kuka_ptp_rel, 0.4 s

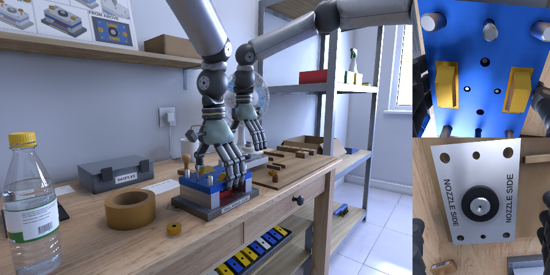R joints 106 25 -127 79 -63 19 -34, 620 -215 860, 0 0 -100, -100 4 0, 126, tips 0 -76 145, 23 74 146, 0 74 147, -23 74 146. L joints 101 15 -119 96 -62 10 -10, 511 56 826, -2 -2 -100, 100 -1 -2, 103, tips 0 62 145, 23 -59 147, 0 -59 147, -23 -59 147. Torso joints 694. Base. Camera 116 492 1017, 69 -70 -15, -71 -70 -2

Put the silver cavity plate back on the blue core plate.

R: PTP_REL {A1 -0.07, A2 -0.13, A3 -0.04, A4 -0.26, A5 0.00, A6 0.12, A7 -0.10}
L: PTP_REL {A1 -0.16, A2 -0.35, A3 -0.92, A4 -0.32, A5 0.96, A6 -0.04, A7 0.02}
L: GRIP(105.5)
L: SET_thumb({thumb_x 0.0, thumb_y 44.7, thumb_z 2.7})
L: SET_index({index_x 0.0, index_y -26.5, index_z -0.5})
L: SET_middle({middle_x 0.0, middle_y -24.1, middle_z -0.1})
L: SET_ring({ring_x 0.0, ring_y -23.1, ring_z -0.1})
